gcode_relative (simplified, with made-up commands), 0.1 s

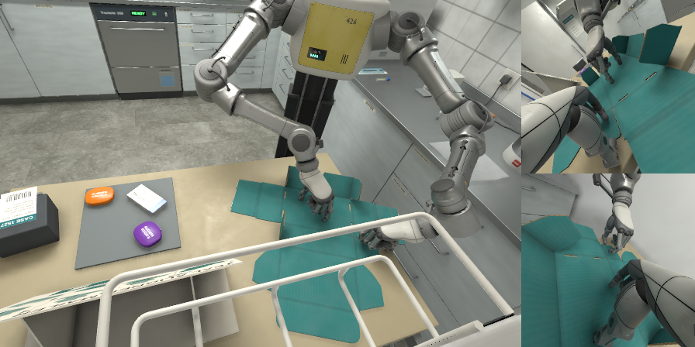R 635 31 17, 1 0 -100, 69 72 1, 57, tips 10 0 133, 15 99 135, 7 47 79, -11 43 70. L 720 209 7, 7 -14 -99, -2 99 -14, 21, tips 15 -23 123, 17 -73 123, 7 -47 80, -11 -43 71. Base. Camera 1180 -131 686, -70 -3 -72, -16 98 12

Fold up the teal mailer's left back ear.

T1 G91 G1 X0.0 Y0.0 Z0.0 A0.0 B0.0 C0.0 S54.4
T2 G91 G1 X0.0 Y-0.3 Z5.0 A0.0 B0.0 C0.0 S5.1
T2 M100 (thumb) 0.3 -1.5 0.1
